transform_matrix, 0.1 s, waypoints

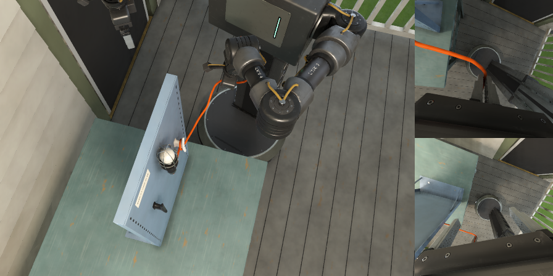R 400 -299 1355, -5 -2 -100, -67 -74 5, 110. L 261 -14 1103, -14 -19 -97, -93 -30 20, 6. Camera 861 269 2233, -31 -19 -93, -53 85 0
right matrix: 0.736 -0.675 -0.053 0.400 -0.676 -0.737 -0.017 -0.299 -0.028 0.048 -0.998 1.355; gripper: 0.110
left matrix: 0.330 -0.933 -0.145 0.261 -0.935 -0.302 -0.188 -0.014 0.132 0.197 -0.971 1.103; gripper: 0.006

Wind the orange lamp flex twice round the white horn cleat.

right matrix: 0.738 -0.674 -0.045 0.400 -0.675 -0.738 -0.015 -0.299 -0.023 0.041 -0.999 1.355
left matrix: 0.334 -0.936 -0.112 0.260 -0.928 -0.305 -0.216 -0.010 0.168 0.176 -0.970 1.208; gripper: 0.000
